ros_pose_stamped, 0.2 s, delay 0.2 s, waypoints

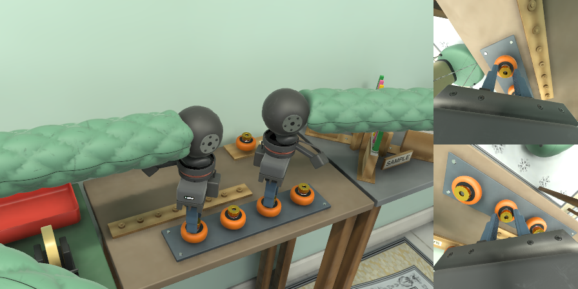R 596 155 56, 0 0 -100, -91 41 0, 33. L 529 323 56, 0 0 -100, 97 -24 0, 33. Camera -78 365 667, 81 -10 -57, -9 -99 6
right_pose: {position: {x: 0.5961, y: 0.1551, z: 0.0557}, orientation: {x: -0.543, y: 0.840, z: 0.000, w: 0.001}}
right_gripper: {position: 0.0330}
left_pose: {position: {x: 0.5289, y: 0.3235, z: 0.0563}, orientation: {x: -0.787, y: -0.617, z: 0.000, w: 0.000}}
left_gripper: {position: 0.0329}

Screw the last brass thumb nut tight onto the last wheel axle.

right_pose: {position: {x: 0.5953, y: 0.1555, z: 0.0550}, orientation: {x: -0.539, y: 0.842, z: 0.000, w: 0.000}}
right_gripper: {position: 0.0100}
left_pose: {position: {x: 0.5282, y: 0.3235, z: 0.0564}, orientation: {x: -0.789, y: -0.615, z: 0.000, w: 0.000}}
left_gripper: {position: 0.0099}
